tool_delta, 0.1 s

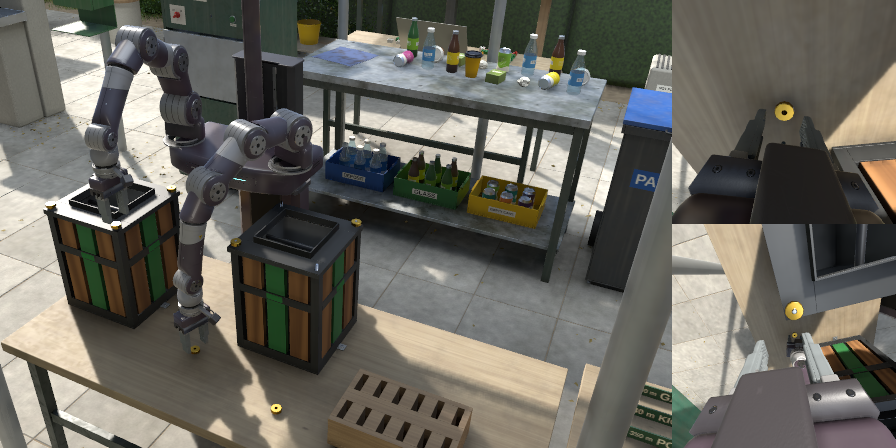R -578 901 1533, 1 100 0, 49 -1 87, 50. L -380 1282 1451, 0 100 0, 70 0 72, 50. Base. Camera 1323, 1 51 86, 100 -2 0

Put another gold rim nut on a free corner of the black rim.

R500500500 L505500509 B500500500
